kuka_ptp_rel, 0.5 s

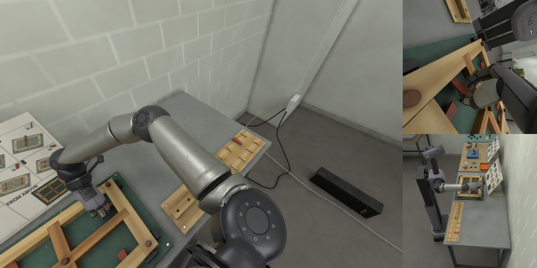R joints 100 19 56 72 -33 -84 -147, 456 -17 32, 2 26 -97, -100 7 0, 16, tips 13 23 104, 20 51 105, 5 53 106, -9 36 47. Torso joints 775. Base. Head -56 48. Camera 95 -67 588, 37 -55 -74, -83 -56 0

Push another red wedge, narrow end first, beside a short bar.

PTP_REL {A1 0.29, A2 -5.89, A3 -3.39, A4 -3.60, A5 -1.49, A6 -3.33, A7 5.67}
GRIP(1.8)
